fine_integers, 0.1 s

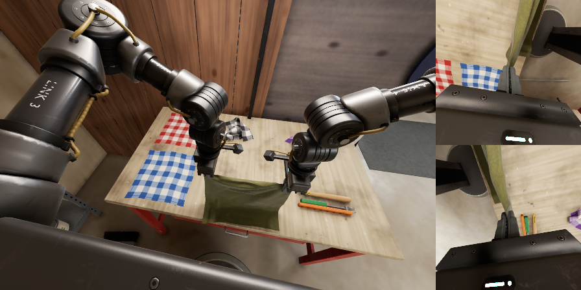R 400 -161 1031, -2 0 -100, 100 1 -2, 2. L 405 94 1032, -2 0 -100, -100 0 2, 2. Base. Camera 126 14 1539, 63 12 -77, 18 -98 0
39951,-16067,103072,-21994,-22236,323,207,40483,9353,103239,22128,-22089,-258,188,0,0,0

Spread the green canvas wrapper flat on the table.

41860,-16012,101471,-22048,-22310,93,30,42343,9411,101506,22178,-22136,-74,0,-11,0,-1
